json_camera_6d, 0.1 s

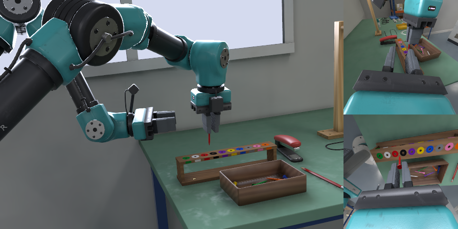R 104 32 1032, 3 94 34, 96 -12 24, 10. L -1 18 1077, 99 -9 -7, -2 45 -89, 26. Camera 1286, -9 -97 -24
{"right": {"position": [0.104, 0.032, 1.032], "rotation": [-0.267, -0.323, 0.908, 0.963, -0.123, 0.240], "gripper": 0.010}, "left": {"position": [-0.001, 0.018, 1.077], "rotation": [-0.111, -0.889, -0.445, -0.023, 0.450, -0.893], "gripper": 0.026}}

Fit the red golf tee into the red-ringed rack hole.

{"right": {"position": [0.104, 0.033, 1.034], "rotation": [-0.268, -0.311, 0.912, 0.962, -0.136, 0.236], "gripper": 0.001}, "left": {"position": [-0.005, 0.016, 1.080], "rotation": [-0.112, -0.888, -0.445, -0.022, 0.450, -0.893], "gripper": 0.026}}
